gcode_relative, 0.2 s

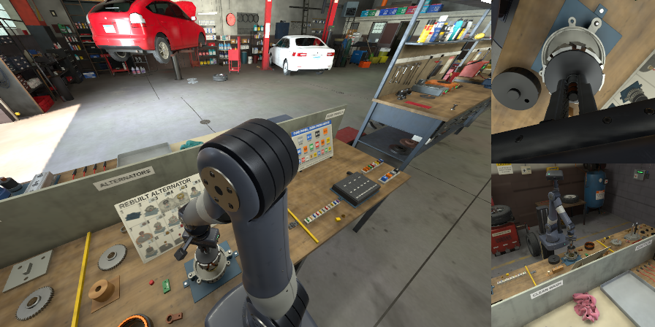R 324 102 193, -1 0 -100, 64 77 0, 14. Base. Camera 16 111 821, 67 -39 -63, -50 -87 0

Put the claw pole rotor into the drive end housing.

G91 G1 X-0.2 Y-0.2 Z-5.3 A0.0 B0.0 C0.0 S0.1
